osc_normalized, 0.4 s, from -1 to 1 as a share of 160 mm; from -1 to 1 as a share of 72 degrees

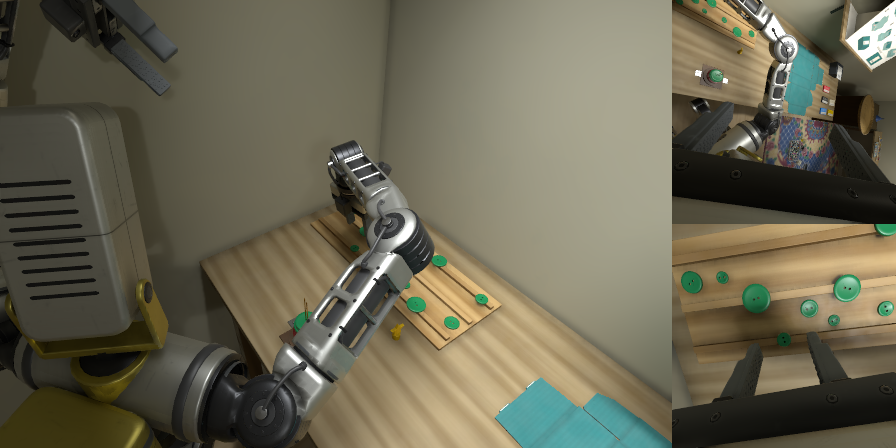R 581 -208 98, 18 -11 -98, -54 -84 0, 52. L 226 -44 581, 1 -71 -70, -54 -60 59, 110. Base. Camera -181 -378 754, 73 22 -64, 29 -96 0

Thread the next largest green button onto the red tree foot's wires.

[0.342, -0.043, -0.155, -0.015, -0.020, -0.062, 0.06, 0.000, 0.000, 0.000, 0.000, 0.000, 0.000, -1.00, 0.000, 0.000, 0.000]
